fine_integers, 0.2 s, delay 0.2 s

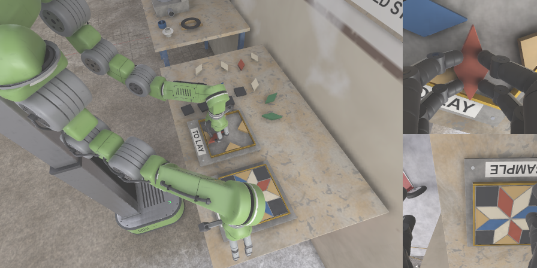R 401 -517 192, 0 0 -100, 0 100 0, 126, tips 18 -74 147, 18 74 147, -18 74 147, -18 -74 147. L 489 -115 54, 0 0 -100, 38 -93 0, 14, tips 19 15 146, 18 -15 146, -18 -15 146, -18 18 147. Base. Camera 323 -617 867, 11 54 -83, 96 -28 -6
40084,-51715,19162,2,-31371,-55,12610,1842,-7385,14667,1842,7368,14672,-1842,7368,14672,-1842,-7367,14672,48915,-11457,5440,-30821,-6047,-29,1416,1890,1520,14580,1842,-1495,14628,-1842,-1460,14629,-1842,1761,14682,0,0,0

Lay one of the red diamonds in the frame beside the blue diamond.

40088,-51720,19161,3,-31373,-54,12610,1842,-7381,14669,1842,7362,14675,-1842,7362,14675,-1842,-7362,14675,48909,-11492,4431,-30679,-6662,-5,20,1869,728,14274,1842,-201,14108,-1842,-129,14084,-1842,240,14059,-5,12,0
